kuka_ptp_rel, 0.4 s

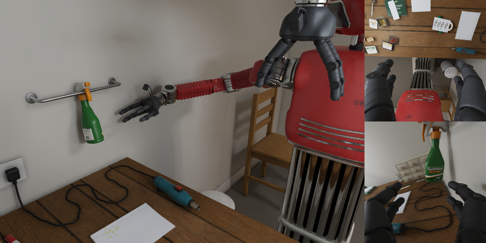R joints 124 131 -121 101 144 -27 29, 377 -676 237, 98 4 -18, -1 -96 -28, 95, tips 18 -56 147, 18 55 147, -18 55 147, -18 -55 147. L joints 135 5 -101 71 -49 98 -26, 470 -31 486, 0 0 -100, 0 -100 0, 126, tips 18 74 147, 18 -74 147, -18 -74 147, -18 74 147. Torso joints 420. Camera 1033 126 614, -72 -59 -37, -64 77 1

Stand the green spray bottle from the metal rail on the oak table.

R: PTP_REL {A1 -24.55, A2 -7.12, A3 13.27, A4 4.45, A5 -3.84, A6 7.98, A7 17.55}
R: GRIP(94.8)
